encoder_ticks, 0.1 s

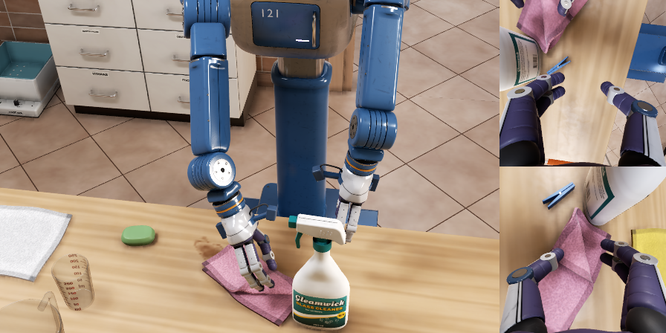R joints 112 -18 63 59 -33 -31, 706 41 52, 29 48 -83, 95 -3 31, 54, tips 0 -37 145, 12 34 147, -12 34 146. L joints 133 -1 88 18 -41 -9, 611 173 116, 7 -20 -98, -100 -8 -5, 53, tips 0 36 145, 12 -35 147, -12 -35 146. Torso joints 778. Camera 1586 227 1113, -73 -17 -66, -19 98 -5
3323,1841,2767,2716,1672,1691,54,0,-37,145,12,34,147,-12,34,146,3565,2040,3052,2258,1579,1946,53,0,36,145,12,-35,147,-12,-35,146,778

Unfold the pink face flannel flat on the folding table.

3352,1833,2797,2670,1682,1797,54,0,-36,145,12,35,147,-12,35,146,3564,2040,3051,2258,1578,1947,54,0,37,145,12,-35,147,-12,-35,147,777
